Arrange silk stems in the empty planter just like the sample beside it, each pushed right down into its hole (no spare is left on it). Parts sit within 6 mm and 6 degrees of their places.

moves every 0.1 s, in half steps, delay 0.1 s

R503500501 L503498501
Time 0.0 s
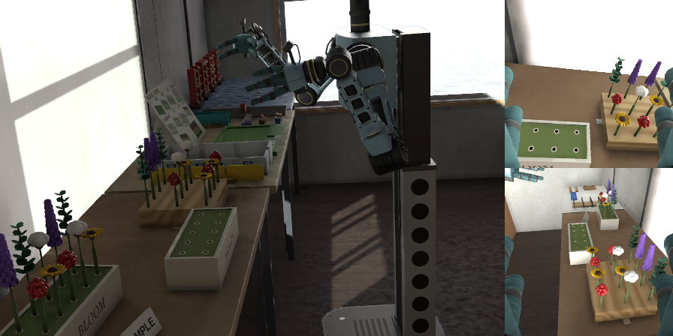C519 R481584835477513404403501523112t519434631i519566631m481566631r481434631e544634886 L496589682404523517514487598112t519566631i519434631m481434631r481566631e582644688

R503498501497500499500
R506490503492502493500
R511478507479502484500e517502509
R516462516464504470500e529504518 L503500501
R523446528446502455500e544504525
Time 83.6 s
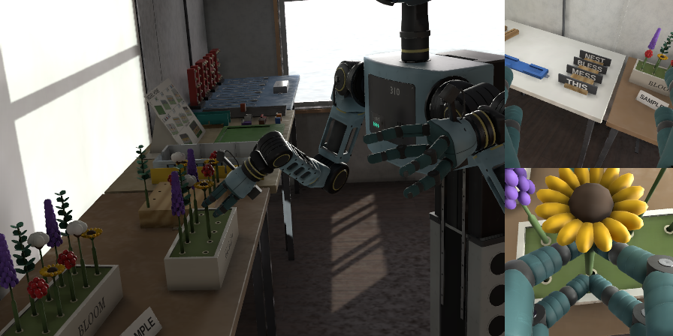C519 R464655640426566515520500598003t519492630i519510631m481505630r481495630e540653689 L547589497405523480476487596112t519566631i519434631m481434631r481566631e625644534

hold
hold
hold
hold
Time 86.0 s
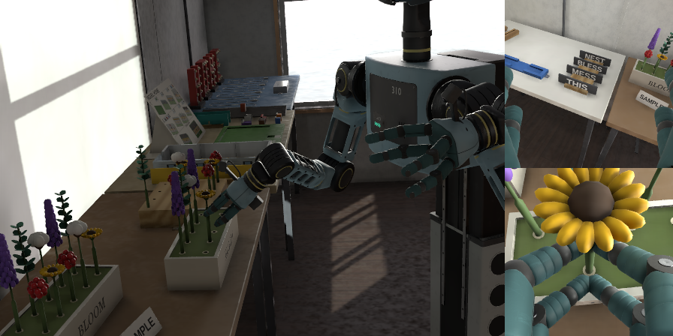C519 R464663641425565515519500598001t519492630i519510631m481505629r481495629e544654693 L548589497405523480476487596112t519566631i519434631m481434631r481566631e625644534

R497544502
R499544503
R499542503
R499532503
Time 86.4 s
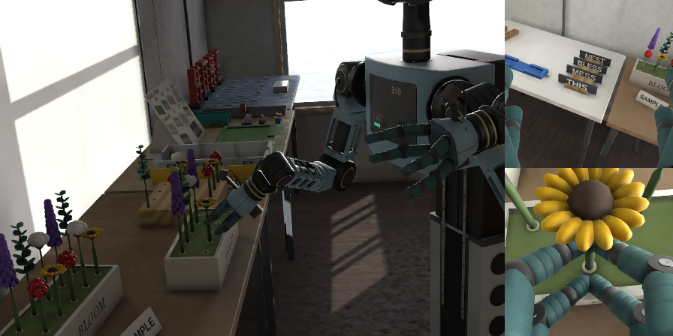C519 R464668640425564515519500598001t519492630i519510631m481505629r481495629e545654693 L548589497405523480476487596112t519566631i519434631m481434631r481566631e625644534

Rt500527483i500460469
hold
R498520504500500496500
hold
R498518504t499521488i500467479m500472480r500528480
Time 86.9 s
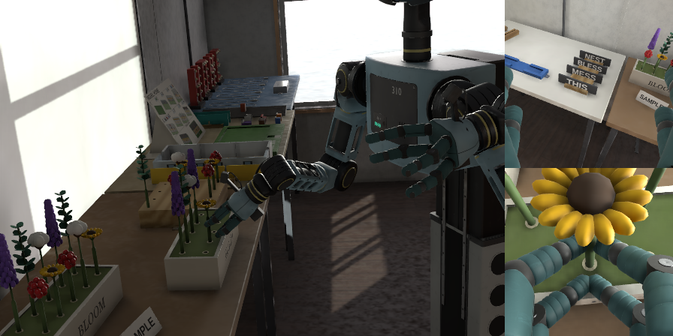C519 R464669640424564515519500598001t520492630i519510631m481505629r481495629e546654694 L548589497405523480476487596112t519566631i519434631m481434631r481566631e625644534

R499508503t499508497i500488495m500489495r500511495
R504500502t500499500i500501500m500501500r500499500
R518496499t500497500i500503500m500503500r500497500
R536496498t500495500i500504500m500505500r500495500
R554494501499502498500t499490500i500508499m500510500r500490500
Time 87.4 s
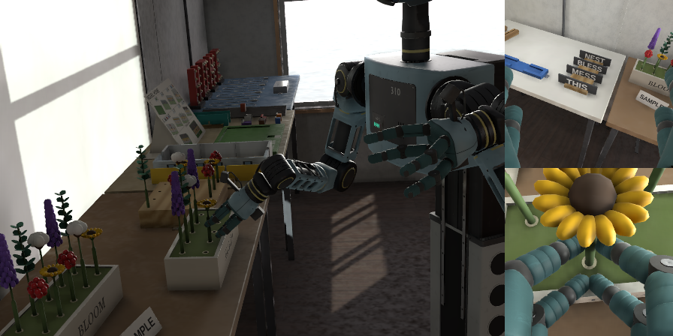C519 R465668640426565515519500598007t520490630i519513631m481508630r481493630e547655693 L547589497405523480476487596112t519566631i519434631m481434631r481566631e625644534

R559492514500504500500t499492501i500506500m500510501r500490501
R548486544500510500500m500508501r500492501e550502515
R529482575499514498500m500505501r500495501e548498528
R508478602499520498500t499499500e536490539
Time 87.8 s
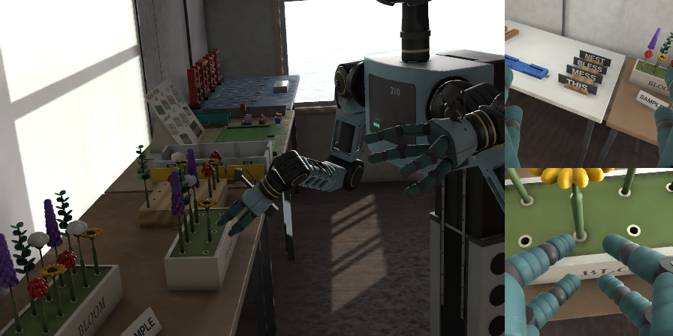C519 R475666644426566517522500597021t519482631i519519631m481517631r481483631e555655697 L547589496405523480476487596112t519566631i519434631m481434631r481566631e625644534

R489476617501520497500e520484551
R471476623501520497500e507482549
R460480622501518497500e501482546
R451484623499516498500e498480545
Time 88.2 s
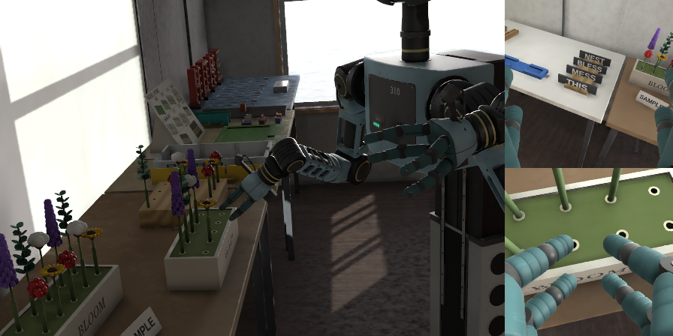C519 R473663661430567524532500595022t518481631i519519631m481519631r481482631e558653703 L547589497405523480476487596112t519566631i519434631m481434631r481566631e625643534

R450486621e502478547
R459492625500502500500e518472556
R475500630502496499500e538464561
R491510632502494499500e558458561
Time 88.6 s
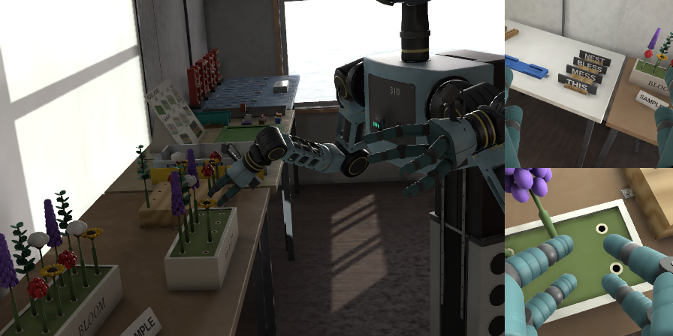C519 R464661685432568527537500593022t518481631i519519631m481519631r481481631e561647715 L547589497405523480476487596112t519566631i519434631m481434631r481566631e625644534

R501518631502494499500e565456553
R505528629500494500500e567458544
R507534628500494500500e562460536
R506536626500494500500e554462529
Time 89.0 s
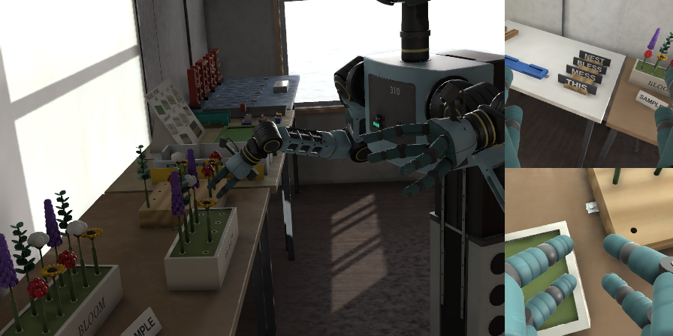C519 R464665708432569524533500594022t518481631i519519631m481519631r481481631e572640724 L547589497405523480476487596112t519566631i519434631m481434631r481566631e625644534

R506538626502494499500e543462526
R504538620502494499500e528464525
R501534610500494500500e517466525
R496526585e503476521
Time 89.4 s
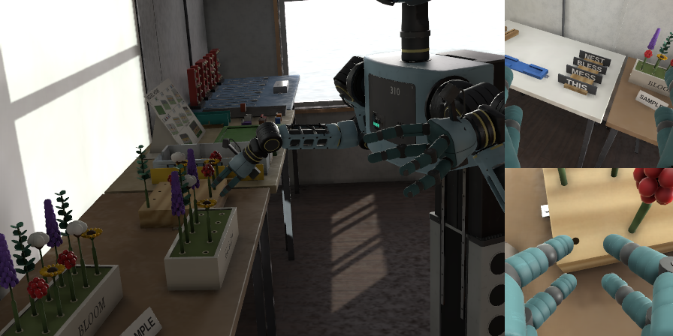C519 R464671730431569521529500596022t518481631i519519631m481519631r481481631e578633729 L547589497405523480476487596112t519566631i519434631m481434631r481566631e625644534

R487518558
R477508532
R469502518502500499500
R475500509
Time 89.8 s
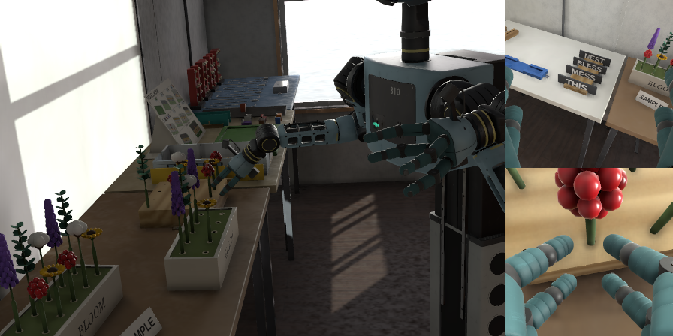C519 R461674740431569520528501596022t518481631i519519631m481519631r481481631e575631731 L547589497405523480476487596112t519566631i519434631m481434631r481566631e625644534

hold
hold
R502498499
hold
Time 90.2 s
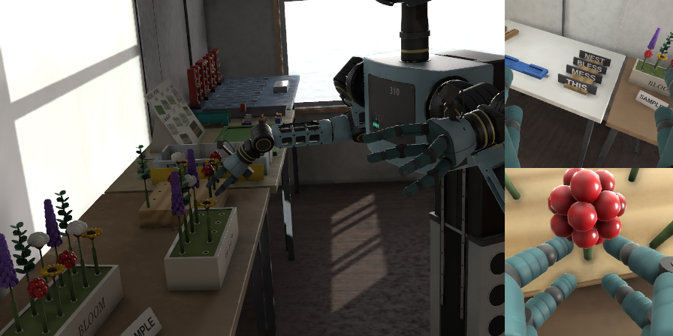C519 R459675741431570520528500596022t518481631i519519631m481519631r481481631e573631732 L547589497405523480476487596112t519566631i519434631m481434631r481566631e625644534

hold
hold
R501500497
hold
R501500497
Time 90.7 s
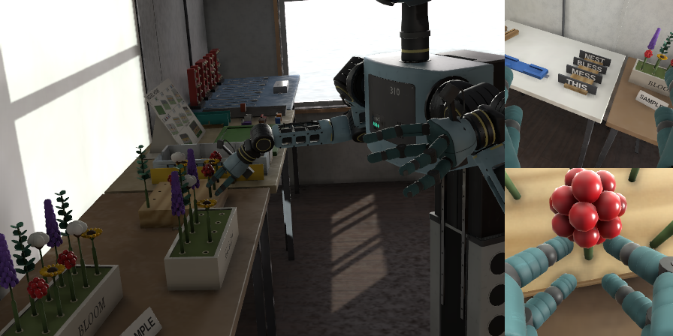C519 R459674740431570520528500596022t518481631i519519631m481519631r481481631e573631732 L547589497405523480476487596112t519566631i519434631m481434631r481566631e625644534

hold
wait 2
R497500502t500504500i500495500m500495500r500505500
R495498503
R495498503t500504500i500495500m500495500r500505500
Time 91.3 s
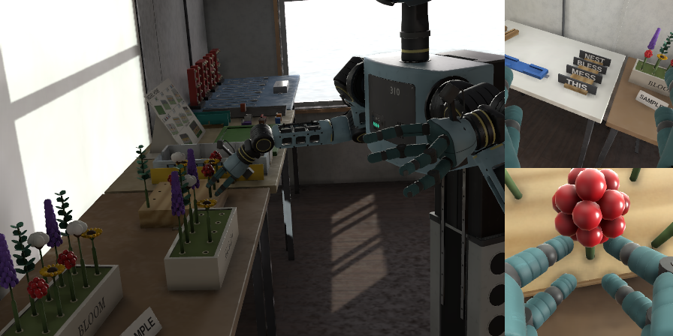C519 R458675740431570520528500596019t518482631i519517631m481517631r481483631e572631732 L547589497405523480476487596112t519566631i519434631m481434631r481566631e625644534

Rt500504500i500495500m500495500r500505500
Rt500504500i500495500m500495500r500505500
Rt500504500i500495500m500495500r500505500
Rt500504500i500495500m500495500r500505500
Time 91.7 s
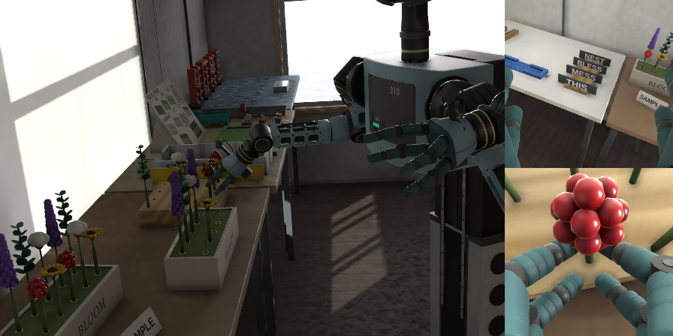C519 R458674741431570520528500596009t518487631i519512631m481512631r481488631e572631732 L547589497405523480476487596112t519566631i519434631m481434631r481566631e625644534

Rt500502500i500499500m500495500r500505500
Rt501500500i500498500
Rt500506497i500489495m500491495r500509495
Rt500512494i500479489m500483490r500517490
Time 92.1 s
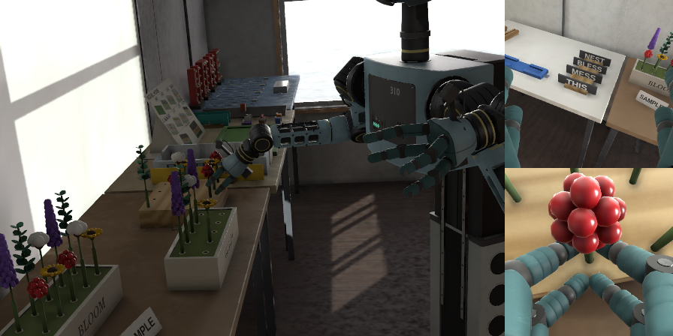C519 R458674741431569520528500596007t518488631i519511632m481507632r481493631e572631732 L547589497405523480476487596112t519566631i519434631m481434631r481566631e625644534

Rt500517491i500474484m500477485r500523485
Rt500516492i500475485
Rt500515493
Ri500476486r500521487
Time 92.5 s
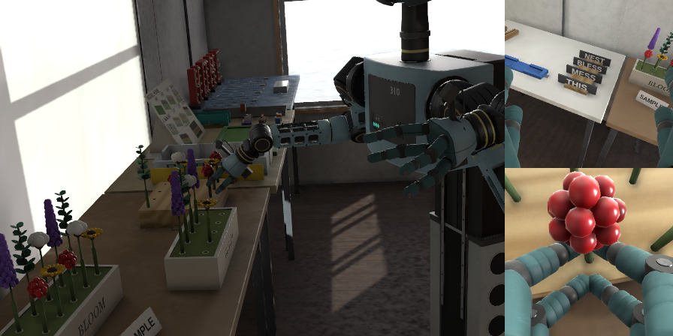C519 R458674741431570520528500596002t519490630i519509631m481505630r481495630e572631732 L547589497405523480476487596112t519566631i519434631m481434631r481566631e625644534

R502496499t500512495i500479489m500482490r500518490
R502482499t500508498i500486494m500489495r500511495
R502466499t500506498i500489495m500492496r500508496
R500454500m500491496e500484512
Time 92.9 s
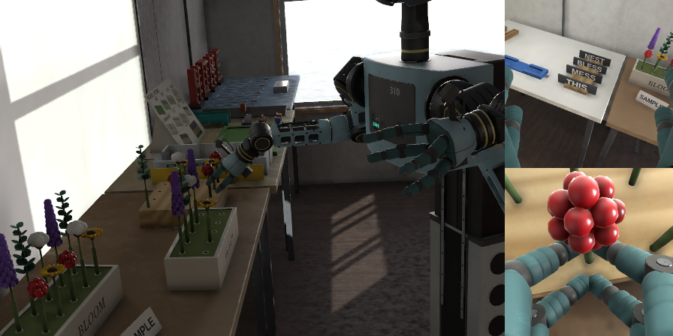C519 R458673741431570520528500596003t518490631i519509631m481506630r481495630e572631732 L547589497405523480476487596112t519566631i519434631m481434631r481566631e625644534

R500450500e498482513
R500448500e498484513
R499448498e497488511
R496446493e493488511
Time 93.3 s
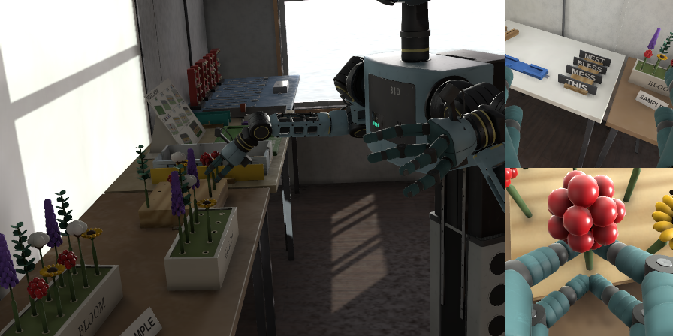C519 R458664740431569520528500596004t518489631i519509631m481506630r481494630e572629734 L547589497405523480476487596112t519566631i519434631m481434631r481566631e625644534

R489440485500498500500e484486512
R481422472500494500500e471480517
R473404458500488500500e459474521
R475386448500482500500e456470523
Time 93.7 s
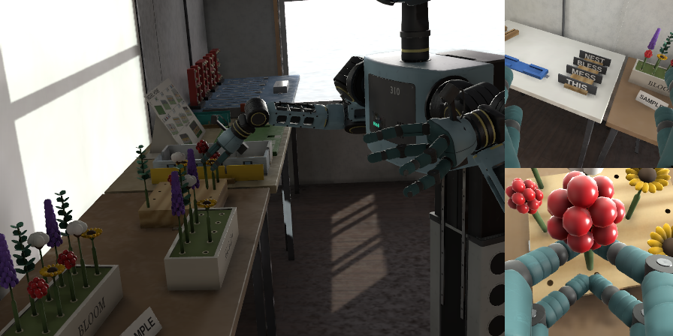C519 R455650736431570518525500597004t518489631i519509631m481506630r481494630e568625737 L547589497405523480476487596112t519566631i519434631m481434631r481566631e625644534

R482380448500476500500e459470521
R504384454500468500500t500508497i500487495m500490495r500511495e478476515
R523394464500460500500t500510496i500485493m500487493r500513493e493486508
R543418475500454500500t500511495i500482491m500485492r500515492e519500501
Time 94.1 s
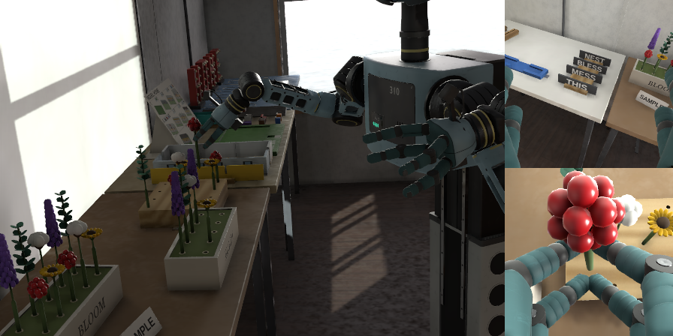C519 R454630727429570505507500600003t518489631i519509631m481506630r481494630e562620740 L547589497405523480476487596112t519566631i519434631m481434631r481566631e625643534

R556446484498454501500t500513494i500480489m500483490r500518490
R562484487498452501500t500514493i500478488m500480489r500520489
R562516487500452500500t500515492i500475486m500478487r500522487
R558550481500452500500
